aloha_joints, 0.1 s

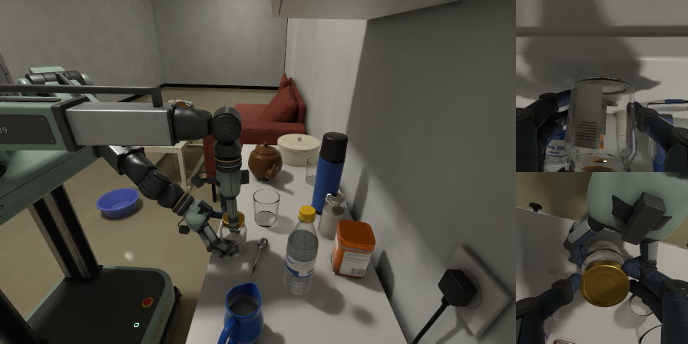R joints -6 90 163 0 -90 -101, 628 -112 103, 0 1 -100, -28 96 1, 47, tips 0 -31 145, 12 31 146, -12 36 147. L joints -34 70 79 -48 -30 -27, 632 -108 29, 79 -7 -61, 9 100 -1, 59, tips 0 39 145, 12 -38 146, -12 -36 147. Torso joints 641. Camera 716 -583 499, -4 87 -48, 100 6 2
[-0.587, 1.219, 0.079, -0.843, -0.525, -0.470, 0.47, 0.000, 0.039, 0.145, 0.012, -0.038, 0.146, -0.012, -0.036, 0.147, -0.098, 1.564, 0.163, 0.006, -1.568, -1.759, 0.38, 0.000, -0.031, 0.145, 0.012, 0.031, 0.146, -0.012, 0.036, 0.147, 0.641]

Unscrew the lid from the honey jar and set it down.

[-0.589, 1.206, 0.082, -0.855, -0.526, -0.461, 0.35, 0.000, -0.003, 0.129, 0.012, -0.002, 0.136, -0.012, -0.002, 0.136, -0.099, 1.569, 0.167, 0.001, -1.567, -2.351, 0.26, 0.000, 0.008, 0.127, 0.012, 0.001, 0.136, -0.012, 0.000, 0.135, 0.640]
